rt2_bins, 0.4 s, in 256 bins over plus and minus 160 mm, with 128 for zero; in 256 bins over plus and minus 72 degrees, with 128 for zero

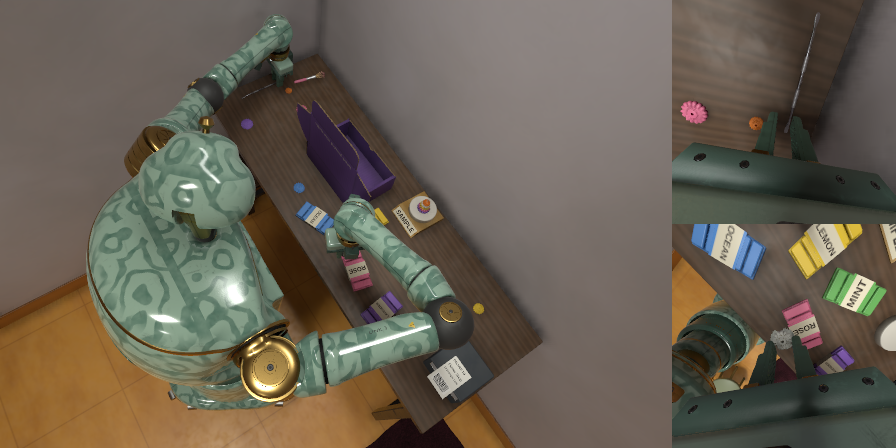R 371 -56 110, 1 0 -100, 91 -42 1, 23. L 522 572 29, -1 6 -100, 0 100 6, 20. Base. Camera 62 -337 1200, 28 30 -91, 84 -53 8

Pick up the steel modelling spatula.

0 128 128 128 128 128 128 215 130 134 123 128 128 128 226 128 128 128
